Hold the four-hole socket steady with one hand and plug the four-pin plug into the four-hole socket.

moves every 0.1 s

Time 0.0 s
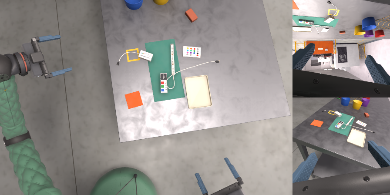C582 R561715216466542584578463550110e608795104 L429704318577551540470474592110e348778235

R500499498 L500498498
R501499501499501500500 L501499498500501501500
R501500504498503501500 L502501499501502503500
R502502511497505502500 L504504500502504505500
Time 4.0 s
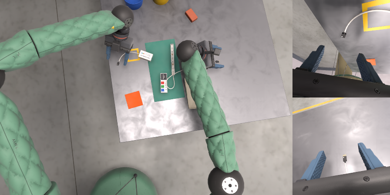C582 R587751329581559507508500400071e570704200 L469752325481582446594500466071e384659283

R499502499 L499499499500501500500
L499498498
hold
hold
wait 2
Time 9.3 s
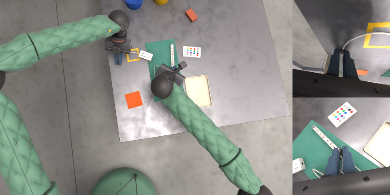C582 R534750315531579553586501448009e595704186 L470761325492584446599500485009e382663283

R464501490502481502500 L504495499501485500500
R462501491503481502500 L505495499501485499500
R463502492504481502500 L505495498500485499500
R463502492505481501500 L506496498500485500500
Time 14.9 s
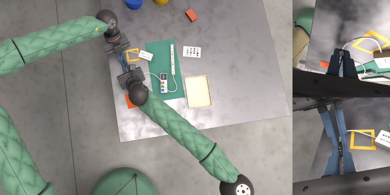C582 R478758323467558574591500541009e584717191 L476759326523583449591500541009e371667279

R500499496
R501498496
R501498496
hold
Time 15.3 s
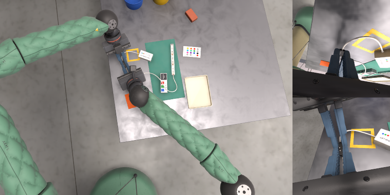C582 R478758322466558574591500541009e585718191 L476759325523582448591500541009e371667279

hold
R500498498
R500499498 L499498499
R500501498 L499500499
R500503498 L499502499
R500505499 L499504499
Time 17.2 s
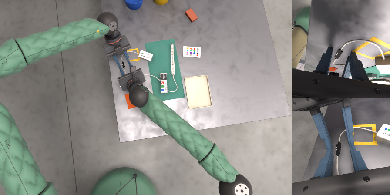C582 R478762322467558574591500541040e584721191 L476763325523582448591500541040e372668280

R504481490 L497478504
R505472487 L496468506
R505467485 L496462507
R506465485e509479497 L496460508
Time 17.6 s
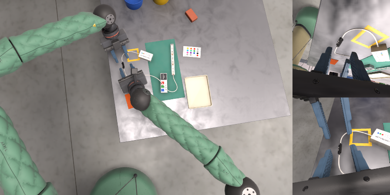C582 R480752318467557575591499541040e589715189 L475752328523582448591500541040e369666278

R506467486 L496463507
R505471488 L496468506
R503478491 L497475504
R501488495 L498486501
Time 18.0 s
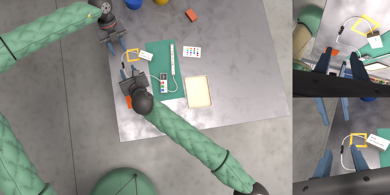C582 R482741313467558575591499541040e593708186 L474739331523582448591500541040e369663276

L499493500
R500499498
hold
R500498498
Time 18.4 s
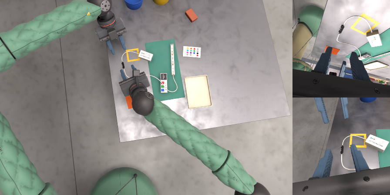C582 R482741313467558575591500541040e594707186 L473738332523582448591500541040e369662276

hold
L499498497
hold
hold
hold
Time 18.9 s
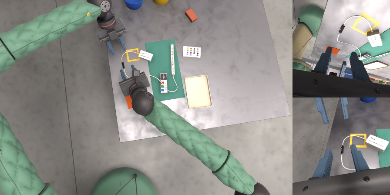C582 R482740313467558575591500541040e593707186 L473738331523582448591500541040e368663276

hold
hold
hold
hold
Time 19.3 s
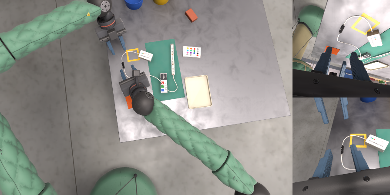C582 R482740313467558575591500541040e593707186 L473738331523582448591500541040e368663276

hold
hold
hold
hold
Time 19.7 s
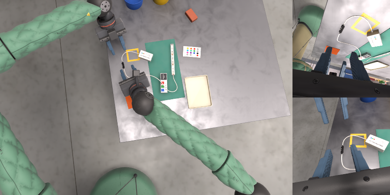C582 R482740313467558575591500541040e593707186 L473738331523582448591500541040e368663276

done
